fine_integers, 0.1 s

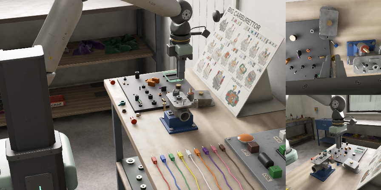R 145 -519 983, 0 0 -100, -100 0 0, 8. Camera -1285 -23 1649, 87 -22 -44, -26 -96 -3
14492,-51929,98269,-22228,22172,-39,794

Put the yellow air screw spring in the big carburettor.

9390,-52147,99390,-22224,22203,25,778
